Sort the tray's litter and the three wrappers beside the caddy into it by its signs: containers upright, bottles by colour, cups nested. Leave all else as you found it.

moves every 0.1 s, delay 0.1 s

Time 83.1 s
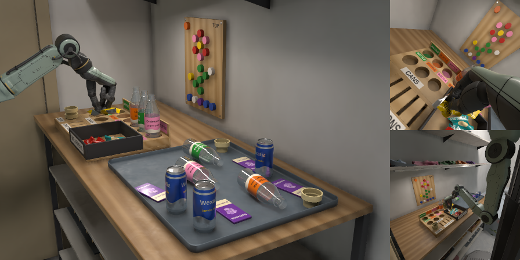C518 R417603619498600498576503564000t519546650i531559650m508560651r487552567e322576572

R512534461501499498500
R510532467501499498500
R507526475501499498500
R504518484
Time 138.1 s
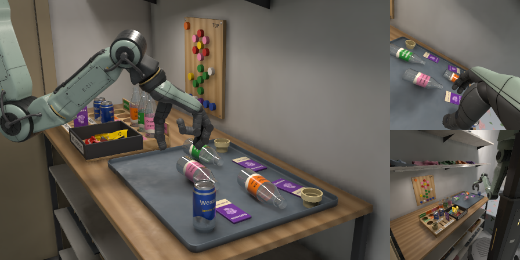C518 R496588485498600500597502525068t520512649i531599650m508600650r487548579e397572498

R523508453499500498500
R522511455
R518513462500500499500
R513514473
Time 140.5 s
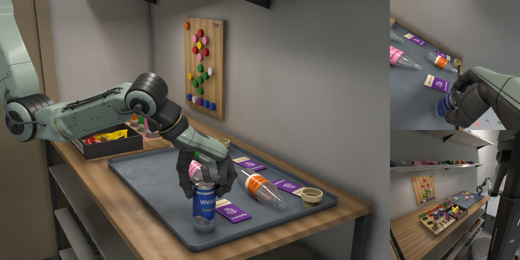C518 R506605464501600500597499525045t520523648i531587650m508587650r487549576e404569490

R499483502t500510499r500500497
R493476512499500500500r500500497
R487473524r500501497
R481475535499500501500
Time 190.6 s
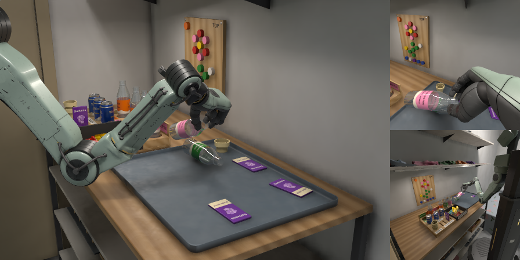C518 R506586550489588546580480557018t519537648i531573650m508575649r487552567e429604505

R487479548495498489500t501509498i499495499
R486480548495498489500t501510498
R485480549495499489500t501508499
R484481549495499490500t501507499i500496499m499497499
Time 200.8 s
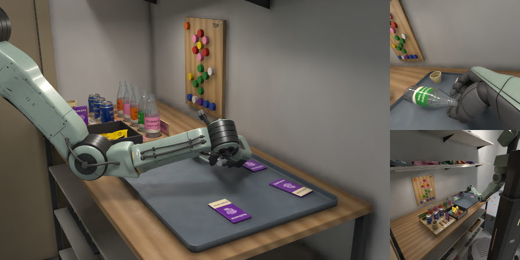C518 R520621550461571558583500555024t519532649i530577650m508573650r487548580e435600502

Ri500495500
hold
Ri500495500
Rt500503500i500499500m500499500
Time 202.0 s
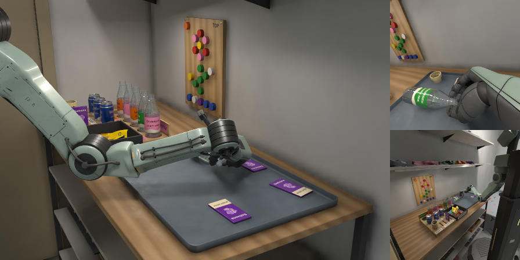C518 R520621550461571558583500555019t519534649i531572650m508572650r487549573e435600502

R500490500r500501497
R500485500
R499481501r500501498
R494476502500499499500
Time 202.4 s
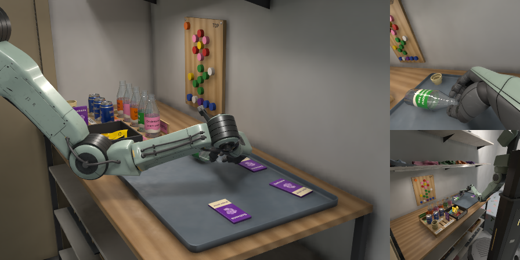C518 R520615550461571558584500555019t519534649i531572650m508572650r487550570e436599502

R488470504500498498500
R477466509499496496500t501508498r500501499
R468464513498493495500t501509497
R462466516498491494500t501510497i499496499m500495498
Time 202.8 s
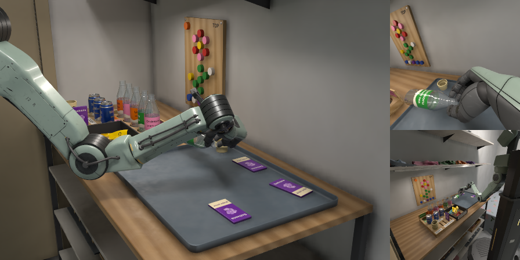C518 R510601553463575555580496560019t520534649i531572650m508572650r487551568e433601504

R460469518498491494500i499495499
R459472520498491493500t501510498
R459473521498491493500m499495498
R458475524498491493500r500501499
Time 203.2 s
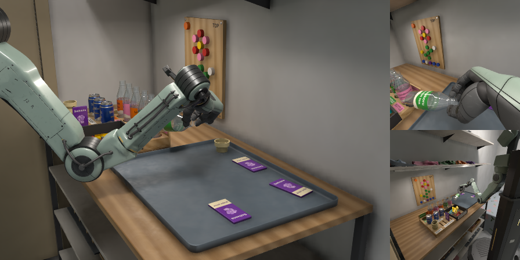C518 R492588561466581547571490570018t520535648i530572650m508572650r487551568e429604508

R459476527498492492500
R462478532498493491500
R464479536499493491500
R466481538499494491500
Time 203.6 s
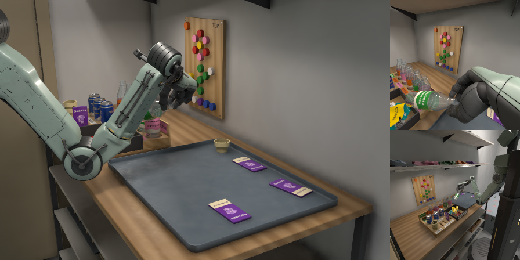C518 R476578575473587541561483577018t520535648i530572650m508572650r487552567e426605516

R468482540499495490500
R470483542500495490500
R471484543500496491500
R472485543499496491500
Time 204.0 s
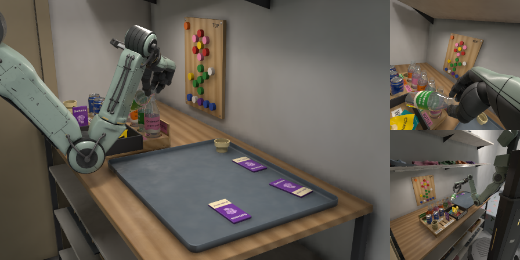C518 R462571593484591538553475581018t520535648i530572650m508572650r487552567e424604529

R473485544499496490500
R475485545499496490500
R475486546498496490500
R475486546498496490500
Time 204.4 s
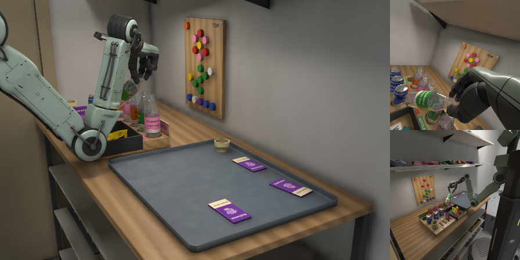C518 R451565613496594534543471585018t520535648i530572650m508572650r487552567e420600545

R475487546498496491500
R474488546497496491500
R473488545496496490500
R472488545496497490500
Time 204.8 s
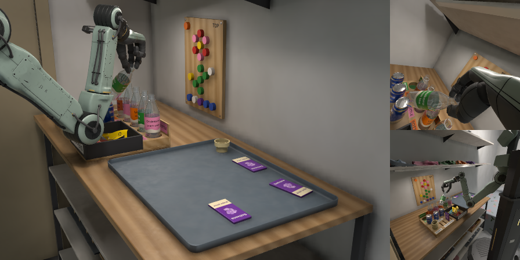C518 R442560631506595530535470589018t520535648i530572650m508572650r487552567e412594563

R472489545495497490500
R472491545495497490500
R472492545495498490500
R473494547494498488500
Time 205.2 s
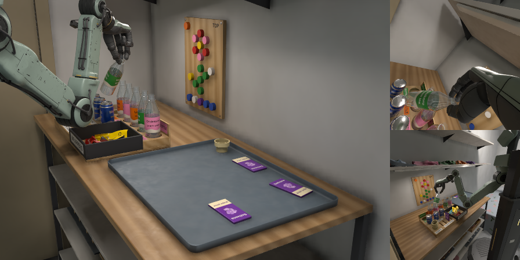C518 R430555651519596522526473593018t520535648i530572650m508572650r487552567e400586578

R476497548493498487500
R482502548493499486500
R487509546492499484500
R490518541491499484500t500510497
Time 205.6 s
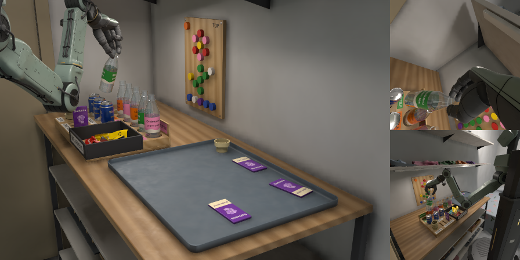C518 R420555674541591510519481596018t520535648i530572650m508572650r487552567e387577589

R492526536490499485500
R494534531489498486500
R495539526489498488500
R496535518491499490500
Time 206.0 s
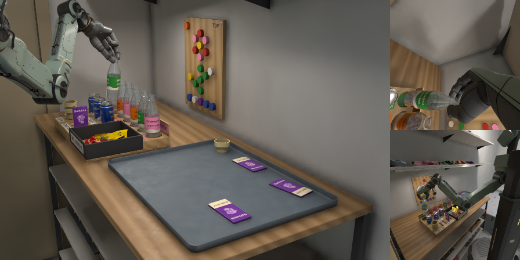C518 R417567686557582497514493599018t519535648i530572650m508572650r487552567e378574592

R498528510494499493500
R500517504497500497500
hold
hold
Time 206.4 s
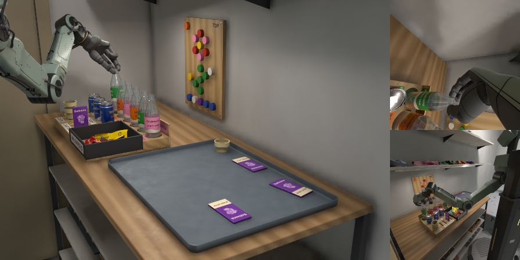C518 R416576690564576490514501599018t519535648i530572650m508572650r487552567e376574592

hold
hold
hold
R501500500501499501500
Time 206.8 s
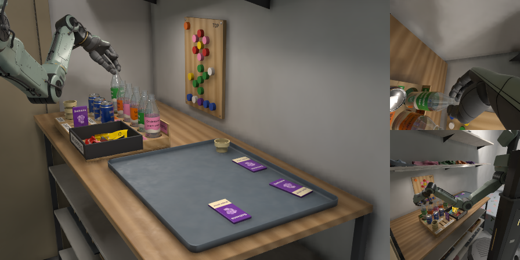C518 R417576690564576491514500599018t519535648i530572650m508572650r487552567e376574592

R500499501502499503500
R500500501502500504500
R500501501502500503500
R500503500
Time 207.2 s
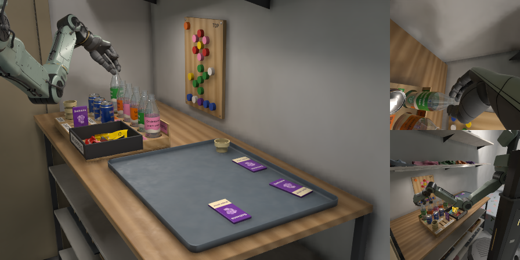C518 R417577691561579493513498599018t519535648i530572650m508572650r487552567e378575592

R500506500
R500509500
R500512500500500501500
R500515499
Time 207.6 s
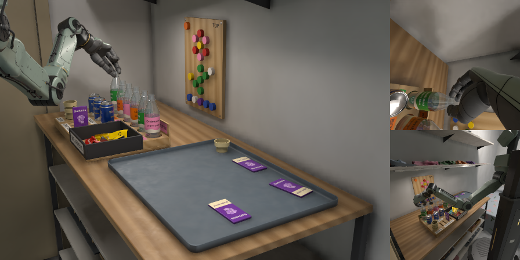C518 R417580691560580494513498599018t519535648i530572650m508572650r487552567e378576590

R500515499
R500509500
hold
hold
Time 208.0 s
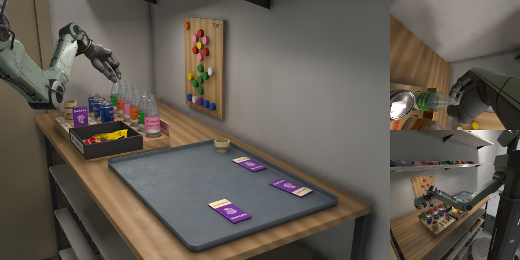C518 R417585691560580494513498599018t519535648i530572650m508572650r487552567e378578589

hold
Rt500505499i500497499m500498499
Rt501500500i500499500m500499500
R500499500t500499500i500501500m500501500
hold
Rt500499500i500502500m500501500
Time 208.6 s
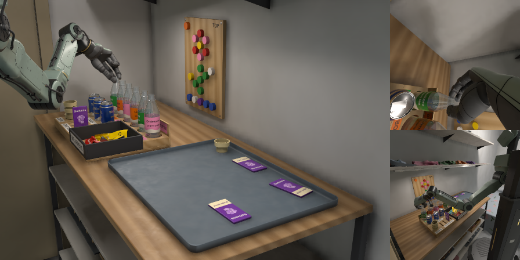C518 R417584691560580494513498599021t520533648i531573650m508573650r487552567e378578589

Rm500502500
Rt500495500i500505500m500506500r500500501
Rt500492500i500511500m500511500r500498505
Rt500491500i500512500m500511500r500498506
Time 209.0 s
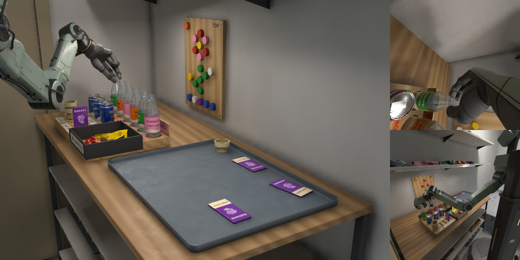C518 R417584691560580494513498599027t520530648i531576650m508577650r487552568e378578589

Rt500495500r500499506
Rt500499501r500499506
Rt500501501r500499506
Rt500502500r500498505
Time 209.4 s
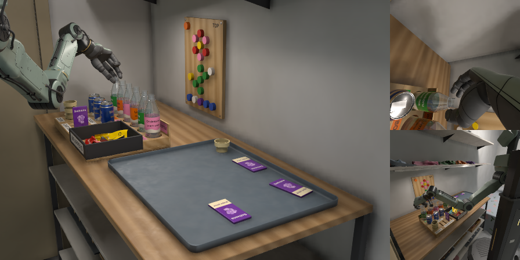C518 R417584691560580494513498599043t519524649i531587650m508586650r487550577e378578589

R500499499
hold
hold
hold
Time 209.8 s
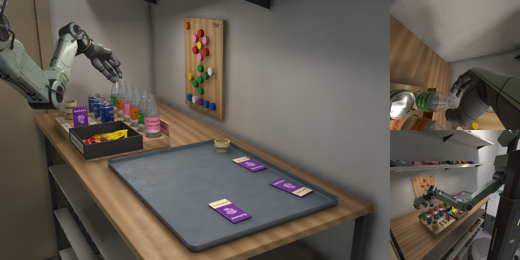C518 R417584691560580494513498599042t520526649i531587650m508586650r487548580e378578589

R500492500
R501483499t500499500i500501500m500501500
R508475493500500501500t500495500i500505500m500505500
R517473484500500503500t500492500i500508500m500508500
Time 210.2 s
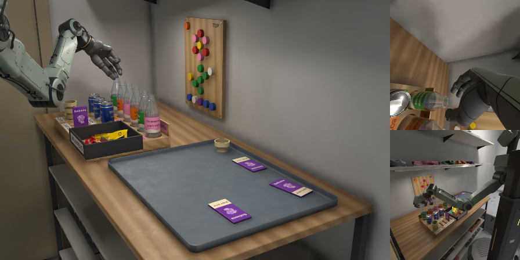C518 R419576689559581494513498599047t519523649i531590650m508589650r487548580e379576591

R529482474499499506500t500489500i500510500m500511500
R538495467498499508500t500491500i500509500m500509500
R541504464498500508500t500494500
R540507464498500508500
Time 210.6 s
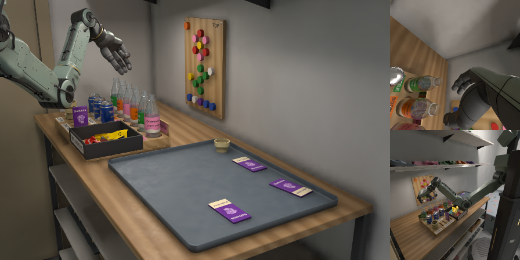C518 R433574676551586493512501599066t519514649i531599650m508599650r487548580e390579587

R539509464497500508500
R539509464498500507500
R539511463498499507500
R539511464499499508500
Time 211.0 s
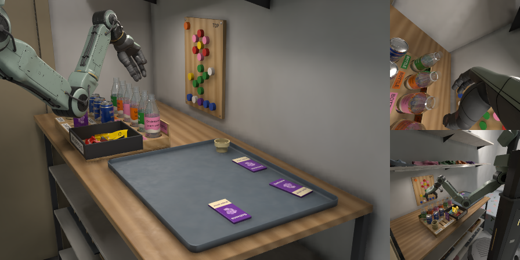C518 R451579658540591492510505599068t519513649i531600650m508600650r487548580e403584579

R539511464499499508500
R539511464499499507500
R539512465500499507500
R539513465500499507500
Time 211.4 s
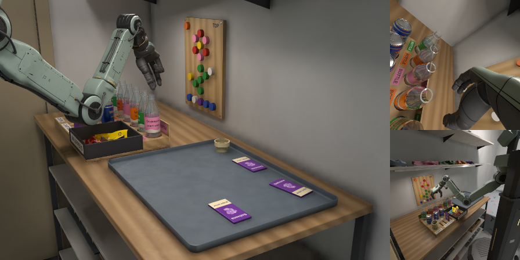C518 R468585643530595492507506600068t519513649i531600650m508600650r487548580e416587569

R539513465500499507500
R539513465500499507500
R539513465500499507500
R538514466501499507500
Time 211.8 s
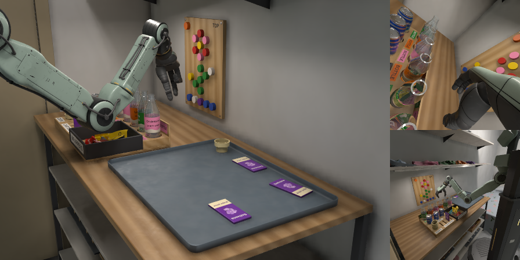C518 R483590629520598493505506600068t519513649i531600650m508600650r487548580e428587558

R538514465501499506500
R539514465501499506500
R539515466502499506500
R538517466502499505500
